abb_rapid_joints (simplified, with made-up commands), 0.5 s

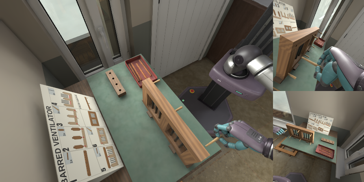R joints -67 91 -117 77 41 97 78, 533 101 168, 16 -35 -92, -20 -93 32, 0, tips 18 35 106, 19 54 108, 7 44 65, -10 42 57, -22 41 52. Torso joints 557. Base. Camera 812 0 707, -33 -42 -85, -72 69 -6
MoveAbsJ [-67.1,91.3,-117.4,77.3,41.2,97.3,78.4], v10, fine, tool0;
g_MoveTo 0.0;
Set_thumb [17.7,34.5,106.5];
Set_index [18.8,54.1,107.6];
Set_middle [6.8,44.4,65.0];
Set_ring [-10.5,42.4,57.2];
Set_little [-21.7,40.8,52.4];
Set_torso [557.3];
Set_base [0.0,0.0,0.0];

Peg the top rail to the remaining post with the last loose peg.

MoveAbsJ [-63.2,86.3,-116.0,68.8,36.5,100.3,81.8], v80, fine, tool0;
Set_thumb [18.2,37.9,105.2];
Set_index [19.4,50.1,105.5];
Set_middle [6.8,44.4,64.9];
Set_ring [-10.7,42.7,57.0];
Set_little [-21.3,40.8,52.4];
Set_torso [559.6];
Set_base [-0.2,0.0,0.0];
